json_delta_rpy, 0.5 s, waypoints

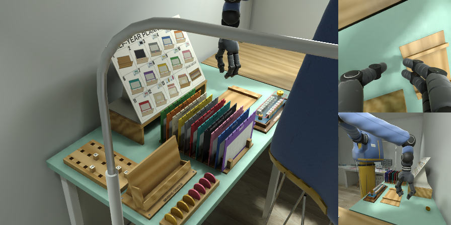R 855 -296 83, -2 1 -100, -100 7 2, 36, tips 0 -30 177, 15 28 178, -15 28 178. Base. Camera -278 716 856, 71 -44 -56, -53 -85 0

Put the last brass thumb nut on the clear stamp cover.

{"arm": {"position": {"x": 153.6, "y": 60.9, "z": -12.4}, "rotation": {"roll": -0.5, "pitch": -0.9, "yaw": -8.7}, "grip": 0.23, "thumb": {"thumb_x": 0.0, "thumb_y": 0.4, "thumb_z": 0.1}, "index": {"index_x": 0.0, "index_y": 0.1, "index_z": -0.1}, "middle": {"middle_x": 0.0, "middle_y": -0.1, "middle_z": 0.3}}, "base": {"forward": 0.1, "left": 0.0, "turn_left": 0.0}}
